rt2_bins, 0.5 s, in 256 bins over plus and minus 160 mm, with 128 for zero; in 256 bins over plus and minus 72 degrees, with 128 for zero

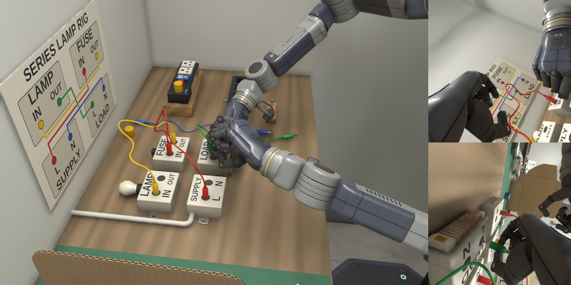R 590 -80 72, 80 28 -53, -33 94 0, 2, tips 17 34 107, 18 56 108, 7 45 63, -10 43 55, -22 42 50. L 560 30 177, 83 -20 -52, -32 59 -74, 15, tips 17 -26 106, 18 -68 108, 6 -43 74, -10 -40 66, -21 -39 59. Base. Camera 467 650 698, 11 -77 -63, -99 -13 -1

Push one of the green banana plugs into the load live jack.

0 125 127 125 128 128 129 253 128 128 128 128 128 128 128 128 128 128 128 128 128 128 128 128 128 128 128 128 128 215 128 128 128 128 128 128 128 128 128 128 128 128 128 128 128 128 128 128
